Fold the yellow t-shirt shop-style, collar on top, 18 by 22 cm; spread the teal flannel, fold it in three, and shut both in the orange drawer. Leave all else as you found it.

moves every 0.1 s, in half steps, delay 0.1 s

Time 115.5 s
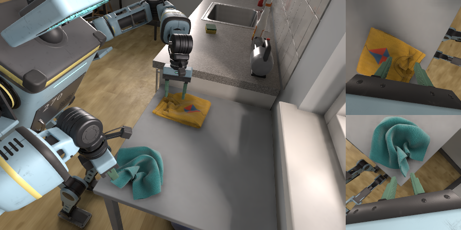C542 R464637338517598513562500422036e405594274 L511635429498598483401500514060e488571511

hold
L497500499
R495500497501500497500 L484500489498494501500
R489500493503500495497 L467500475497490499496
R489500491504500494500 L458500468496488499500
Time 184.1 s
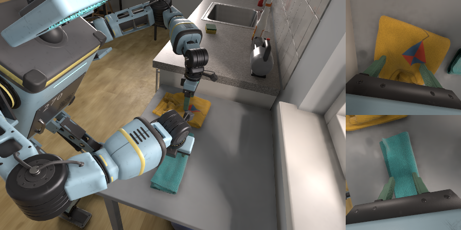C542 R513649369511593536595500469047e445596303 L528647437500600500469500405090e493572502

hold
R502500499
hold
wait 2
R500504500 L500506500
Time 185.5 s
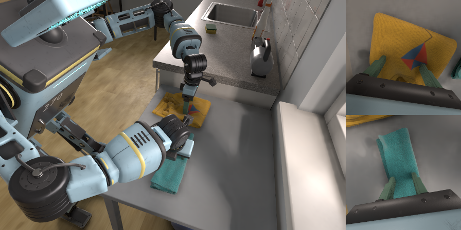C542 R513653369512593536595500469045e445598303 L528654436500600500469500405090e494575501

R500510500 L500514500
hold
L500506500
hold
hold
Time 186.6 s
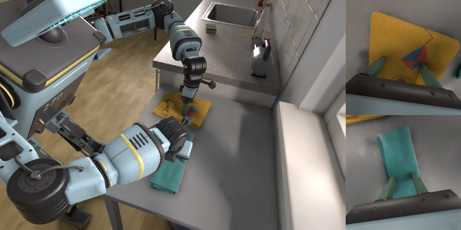C542 R512654368512593536595500469046e444599302 L528655435500600500462500408090e494576500

R477504493 L497506492500530500500
R474504492 L499506490500532500500
R472504492 L497506491501534502500
R471504495 L497506491501536502500
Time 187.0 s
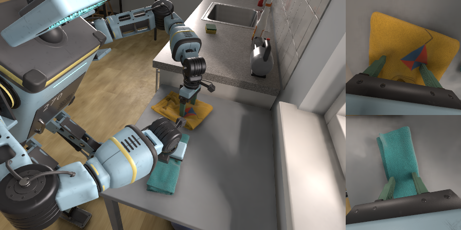C542 R507654367512593536595500469046e441599298 L528655433501600500443500418090e495577499

R471504495 L497506491498536501500
R469504495 L497506491498536501500
R470504497 L497506491500536500500
R468504500 L497506491501536502500
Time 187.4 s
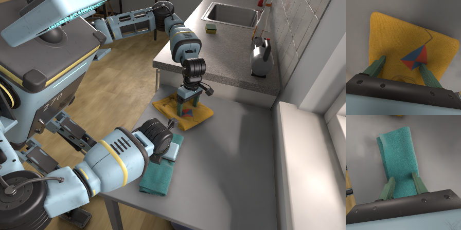C542 R501654365512593536595500469046e437599294 L527655431500600499424500435090e495578499

R468504500e485492486 L497506492501538502500
R469504502 L497506492500538500500
R469502502 L497506492500538500500
R469504502 L496506495500536500500
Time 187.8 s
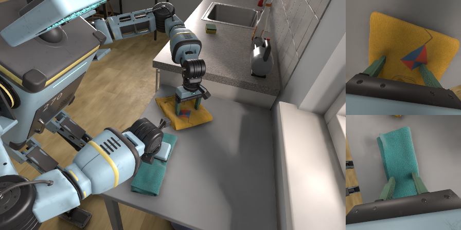C542 R495654366512593536595500469046e434598291 L527655430500600500410500457090e496579497

R467504502 L496506495500536500500e501498496
R468502504 L496506495501536502500
R470502504 L494506496501536502500
R470504504 L493506498500536500500
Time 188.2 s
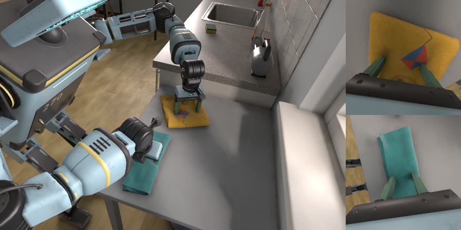C542 R488654366512593536595500469046e431598288 L526655428500600500402500481090e496578496

R470504506 L493506498500534500500
R473502507 L493506498501534502500
R475502506 L491506499501532502500
R475504506 L491506499500530500500
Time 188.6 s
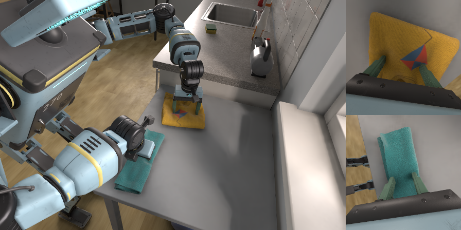C542 R482654367512593536595500469046e429598287 L525655428500600500400500506090e496579497

R477504506 L491506499500530500500
R479502507 L492506501501526502500
R487502504 L496506501501516502500
L498506501
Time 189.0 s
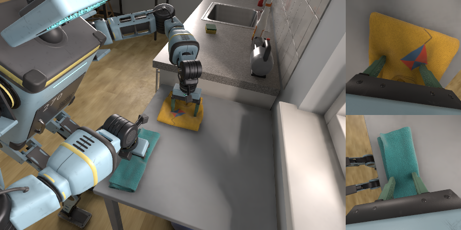C542 R478654368512593536595500469046e427598286 L523655427500600500403500526090e496580497

hold
hold
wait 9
R500498500 L495506504500512500500
R500492500 L491506505500524500500
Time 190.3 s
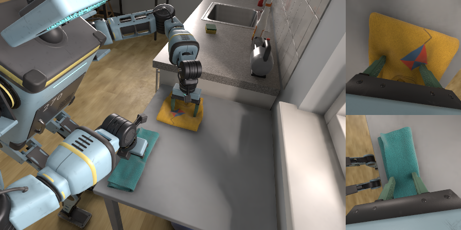C542 R477654368512593536595500469046e427598285 L523655427500600500404500528090e496580497

R500486500 L487506504501528502500e497494505
R500484500 L487506504501530502500e499498503
R500484500e500486500 L484506503500532500500e498502507
R500486500 L484506503500532500500e498502507
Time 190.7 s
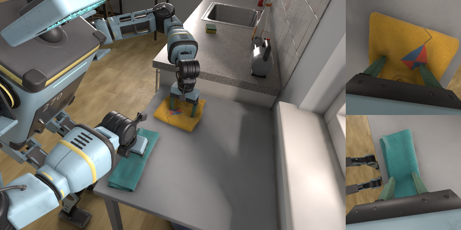C542 R477651368511593536595500469046e427596285 L521655428500600500411500545090e496579498

R503484501499500496500 L484506503501534502500
R502486499498500494497 L482506504501534502500
R504486499498500494500 L482506504501536502500
R506486498498500494500 L482506504500536500500
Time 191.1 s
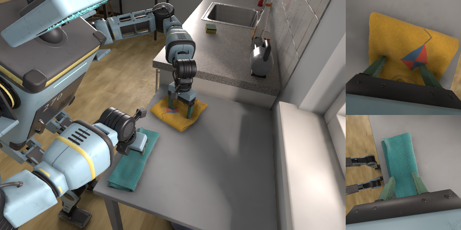C542 R477649368513593535595498469046e427594285 L518655428500600500422500563090e495580500

R509486497498500494500 L480506502500536500500
R511486496497500492500 L480506502501538502500
R513486496497500492500 L480506502501538502500
R513488496497500492500 L480506502500538500500
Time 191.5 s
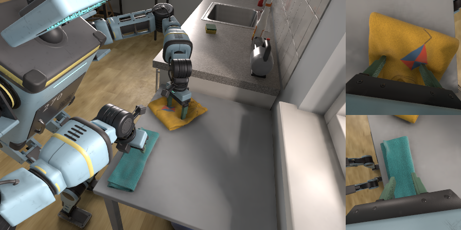C542 R479645368518592534595493469043e426593285 L514655428500600499444501583090e495580501

R515488495497500492497 L478506503500538500500
R515488495498500494500 L478506503503536501500e499496503
R517490494498500494500 L479506501503536501500e501496496
R519490494497500492500 L479504499500536500500
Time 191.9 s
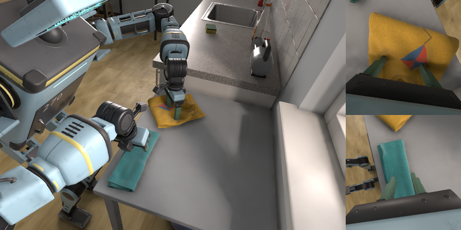C542 R482642367523592532594487469040e426591285 L510655428500600500467500595090e495580502

R519490494497500492500 L477504499500536500500
R519492494498500494500 L479506499501536502500
R519492494498500494497 L478506497501534502500
R521494493498500494500 L478504497501532502500
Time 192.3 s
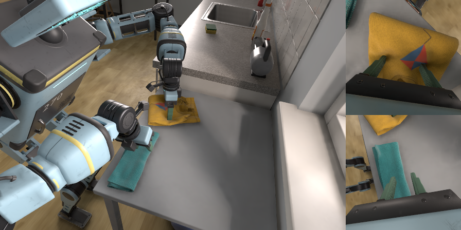C542 R485641366527591531594483470040e427591285 L506655428501600500490500599090e495580502

R519494494498500494500 L478504497501532502500
R519496494498500494496 L478506497500532500500e501496496
R519496494498500494500 L480506496500528500500
R517498494499500496500 L480504496501526502500
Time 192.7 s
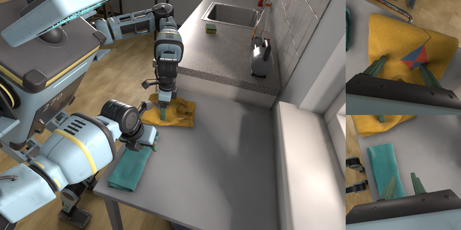C542 R490639364531590530593478470040e427590286 L502655427500600500516500599090e495580502

L489504497501516502500
R502500499499500498500
R500500500
hold
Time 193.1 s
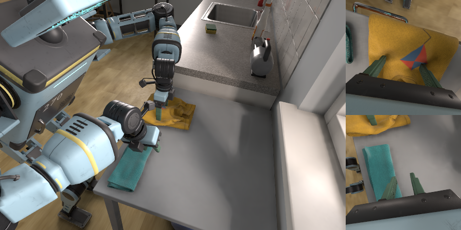C542 R492639363533590529592476470036e428590286 L499655427500600500527500596090e495580501

hold
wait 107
L497494499
L497484499
L498476501
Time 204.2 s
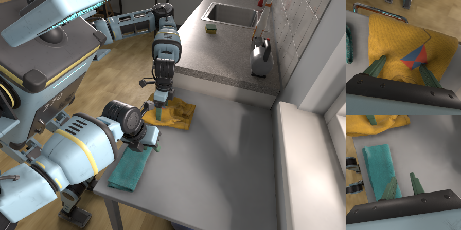C542 R492639363533590529592476470036e428590286 L499655426500600500527500596090e495579501

L500470500
L500472500
L500476500500500500497
L504482499499492503500
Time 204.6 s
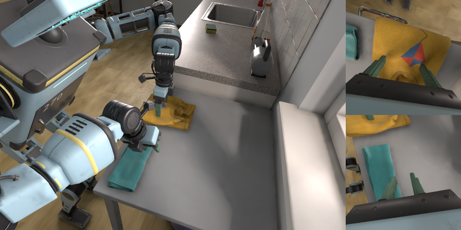C542 R492639363533590529592476470036e428590286 L499649426500600500527500596090e494577502

L508488499497482503496
L511492501497476505500
L512492498499472504497e498492501
Re501490502 L512492498499470504500
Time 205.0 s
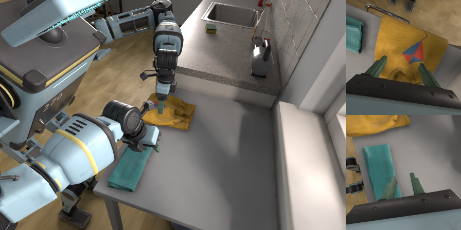C542 R492639363533590529592476470036e428590286 L500646426498600498517502599085e494577503

L512490498497470505497
L512490498496468506500
L512490498497468505496
L514490498497466505500
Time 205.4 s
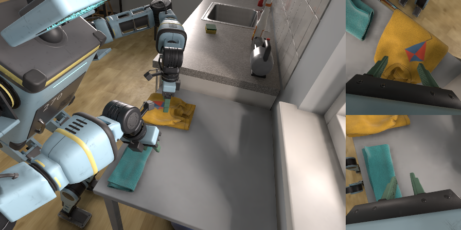C542 R492639363533590529592476470036e427589286 L503644426495600496494504600079e493576503

L514488498497466505497
L514488498497464505500
L514488498496464506496
L516488497496464506500e496494506
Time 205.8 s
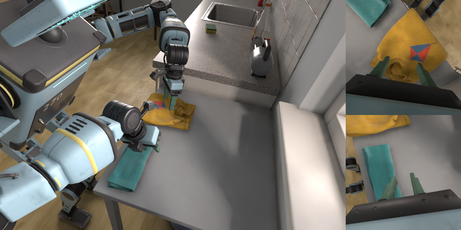C542 R492639363533590529592476470036e427589286 L506642426492599492469505595072e493575504

L516488499496464508496e496490501
L516488497498464507500e497492503
L516488497497464505497
L516488497497464505500
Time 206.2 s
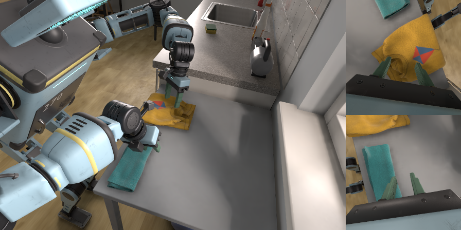C542 R492639363533590529592476470036e427589286 L509639425490599487444505583064e492574505

L516488497496464506497
L514490498496466506500
L514490498497468505497
L514488498497468505500
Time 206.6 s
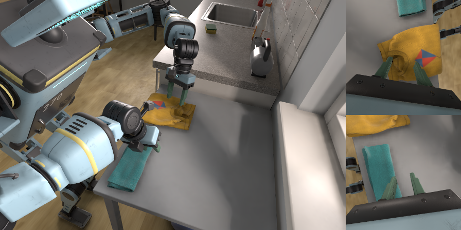C542 R492639363533590529592476470036e427589286 L512637424490598482424504565058e491574507

L514490498497468505497
L512490498497470505500
L512492498497472505500e496490501
L512492498497476505500
